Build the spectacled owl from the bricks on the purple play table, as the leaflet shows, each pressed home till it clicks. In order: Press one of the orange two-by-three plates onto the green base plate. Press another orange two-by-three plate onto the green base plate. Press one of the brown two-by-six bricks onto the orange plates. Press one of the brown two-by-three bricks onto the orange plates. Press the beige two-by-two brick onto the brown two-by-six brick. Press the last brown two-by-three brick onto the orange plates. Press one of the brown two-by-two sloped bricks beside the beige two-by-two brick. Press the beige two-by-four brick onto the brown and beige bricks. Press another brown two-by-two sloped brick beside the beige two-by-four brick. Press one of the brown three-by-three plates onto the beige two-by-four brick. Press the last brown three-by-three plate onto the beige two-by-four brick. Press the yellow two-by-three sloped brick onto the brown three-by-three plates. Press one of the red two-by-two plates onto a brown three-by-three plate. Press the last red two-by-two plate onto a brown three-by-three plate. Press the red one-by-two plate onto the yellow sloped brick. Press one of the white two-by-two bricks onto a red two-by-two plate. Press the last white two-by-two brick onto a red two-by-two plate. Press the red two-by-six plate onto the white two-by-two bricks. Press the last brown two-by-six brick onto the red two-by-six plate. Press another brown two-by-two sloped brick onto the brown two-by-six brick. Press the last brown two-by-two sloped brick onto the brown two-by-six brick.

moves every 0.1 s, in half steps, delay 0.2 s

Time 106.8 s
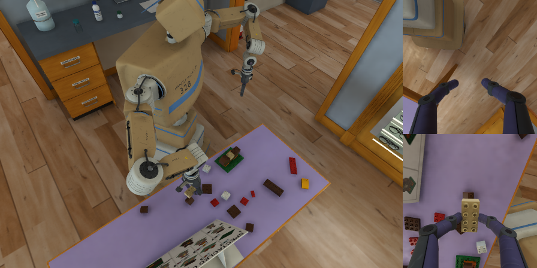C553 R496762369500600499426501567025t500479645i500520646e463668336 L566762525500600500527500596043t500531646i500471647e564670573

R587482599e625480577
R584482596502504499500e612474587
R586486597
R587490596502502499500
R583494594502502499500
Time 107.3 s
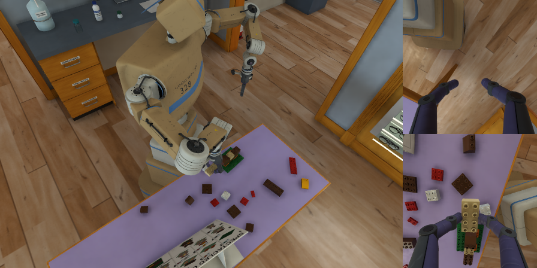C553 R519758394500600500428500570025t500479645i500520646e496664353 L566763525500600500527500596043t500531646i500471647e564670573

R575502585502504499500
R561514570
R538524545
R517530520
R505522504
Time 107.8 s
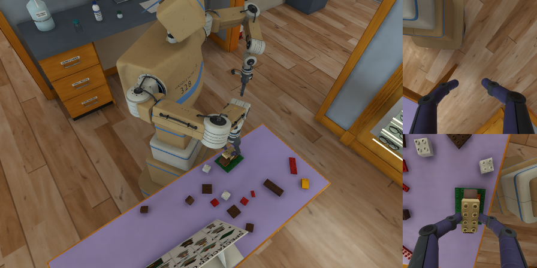C553 R539758417499600500430499572025t500479645i500520646e513665377 L566763526500600500527500596043t500531646i500471647e564670573

R497510499499500498500
hold
R496498498
hold
hold
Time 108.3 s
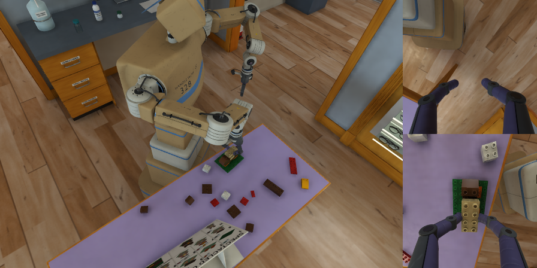C553 R542763420500600500430500572025t500479645i500520646e515669381 L566762525500600500527500596043t500531646i500471647e564670573

hold
hold
R496498498
R497498495
hold
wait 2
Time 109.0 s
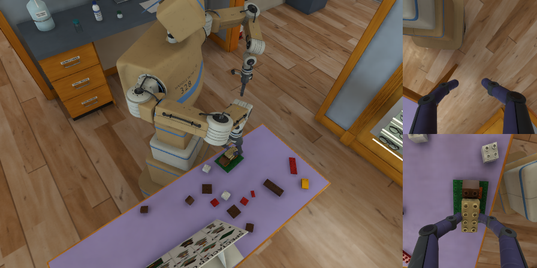C553 R542763419500600500430500572025t500479645i500520646e515669381 L566763526500600500527500596043t500531646i500471647e564670573

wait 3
R494500499
R492500495
R492502495
R495504496
R496506498
R497506499
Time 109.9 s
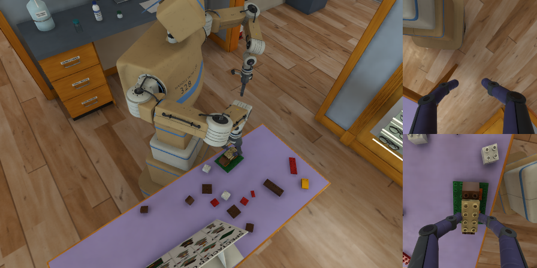C553 R541764418500600500430500572025t500479645i500520646e515669380 L566762525500600500527500596043t500531646i500471647e564670573

R497506499
R497508499i500458475
R497512499
R497518499
R497522499
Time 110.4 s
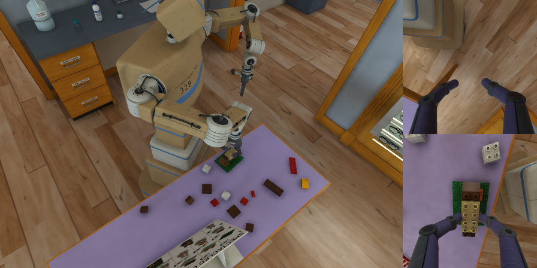C553 R541766418500600500430500572024t500479645i500520646e515670380 L566762526500600500527500596043t500531646i500471647e564670573

R497524499
hold
R497518499i500459477
hold
R497516499500502500500
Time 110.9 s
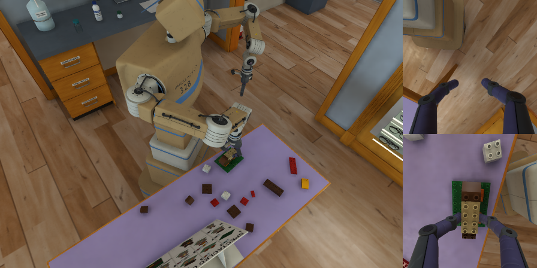C553 R541768418500600500430500572024t500480644i500521645e515672380 L566763526500600500527500596043t500531646i500471647e564670573

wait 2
R496508500t500522491i500467485
R496502500t500508498i500488497
R497500499t500499500i500501500
R497498499t500497500i500503500e502492503
R496498500t500495500i500504500
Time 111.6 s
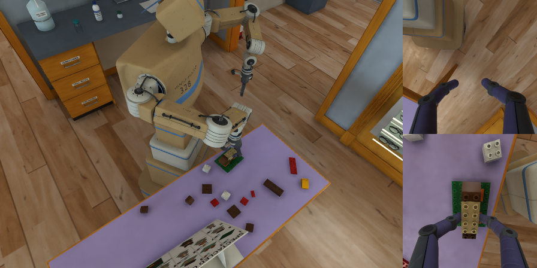C553 R541767418500600500431500572025t500479645i500521645e515672380 L566763525500600500527500596043t500531646i500471647e564670573

R496496500t500493501i500506501
R497494499t500494501i500506501
R496488498i500504501
R495472496500502500500
R489458490500506500500t500499500
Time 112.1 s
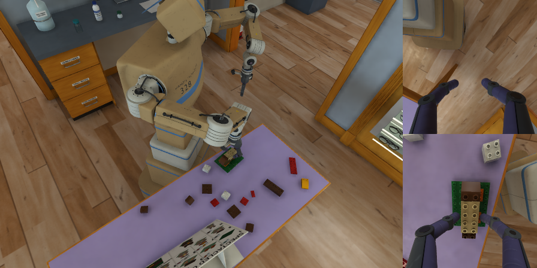C553 R541767418500600500431500572039t500472646i500528646e515670381 L566762526500600500527500596043t500531646i500471647e564670573

R470458472500520500500
R447466451500536500500
R432484430500550500500e455480422
R419498417500560500500e444488415
R415510412501564502500e434500414
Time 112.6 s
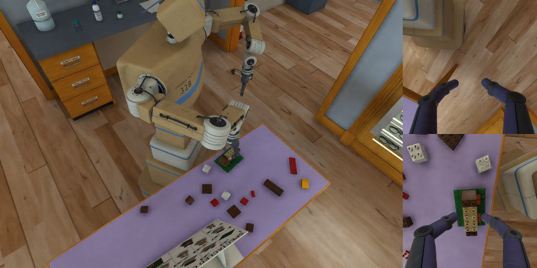C553 R536759413501600500441501581043t500470646i500529646e511666372 L566763526500600499527501596043t500531646i500471647e564670573

R413516408501566502500e423512416
R415516407501568502500
R415518407501570502500
R419520409500568500500
R419520409498566501500
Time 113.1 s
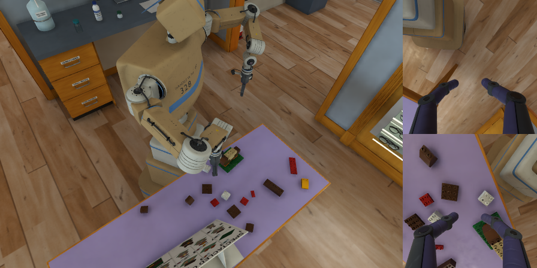C553 R515761390501600500494500600043t500470646i500529646e493666350 L566763525500600500527500596043t500531646i500471647e564670573

R421520413498564501500
R424522418500560500500
R443524437500546500500
R463524460500530500500
R484516482498514501500
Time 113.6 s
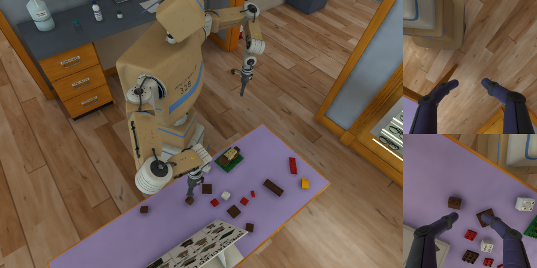C553 R495767367500600500551500586043t500470646i500529646e463669336 L566762525500600500527500596043t500531646i500471647e564670573

R494506494
hold
R498498501
hold
hold
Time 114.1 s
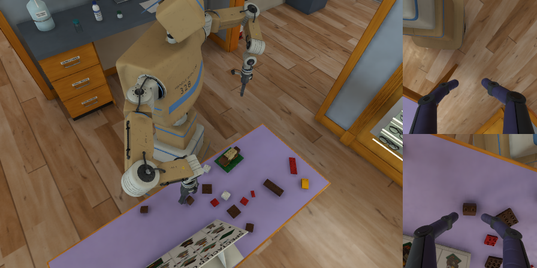C553 R491771362500600500562500578043t500470646i500529646e456671334 L566762525500600500527500596043t500531646i500471647e564670573

hold
hold
R500498504
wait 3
R497502499
R497508499
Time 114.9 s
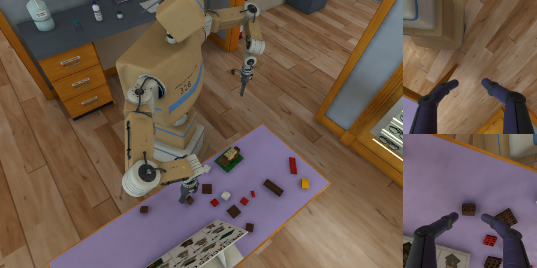C553 R491771362500600500562500578043t500470646i500529646e456671335 L566762525500600500527500596043t500531646i500471647e564670573

R497524499
R497538499t500504500i500497500
R499534498t500507499i500489498
R500518500t500504500i500496500
R498504501501502497500t500504500i500496500
